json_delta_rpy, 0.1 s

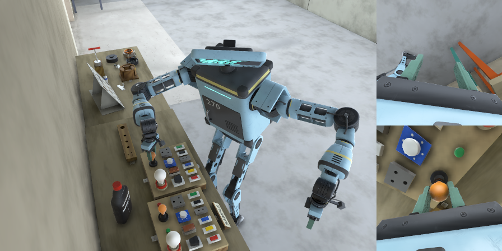R 477 -159 118, 0 0 -100, 93 37 0, 37. L 249 646 107, 0 1 -100, 97 24 0, 68. Base. Camera 1151 802 1258, -55 -55 -63, -70 72 -2

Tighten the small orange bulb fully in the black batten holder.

{"right": {"grip": 0.47}}
